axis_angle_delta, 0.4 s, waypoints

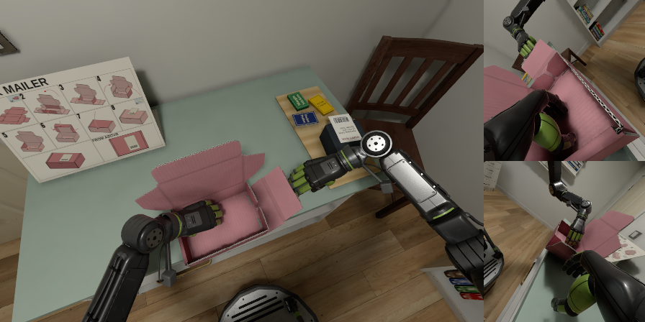R 446 -237 861, 2 27 -96, 4 96 27, 55, tips 15 12 124, 21 82 126, 4 81 125, -12 82 122, -28 83 109. L 467 71 818, 20 -2 -98, 0 100 -2, 42, tips 15 -19 124, 21 -75 125, 4 -76 125, -13 -77 122, -28 -78 110. Base. Camera 287 24 1471, 46 -17 -87, -35 -94 0

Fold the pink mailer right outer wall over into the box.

right position: -0.1 4.9 4.4; rotation: -0.99 0.04 0.16 12.7; gripper: 6.3; thumb: 0.0 -0.3 0.0; index: 0.0 0.3 0.0; middle: 0.0 0.6 0.0; ring: 0.0 0.4 0.0; little: 0.0 0.4 0.0
left position: 0.0 0.1 -0.2; rotation: 0.15 0.87 -0.46 0.2; gripper: 4.2; thumb: -0.1 0.0 0.0; index: 0.1 -0.1 0.0; middle: 0.0 0.1 0.0; ring: 0.0 0.0 0.0; little: 0.0 0.0 0.0
base: 0.0 0.0 0.0
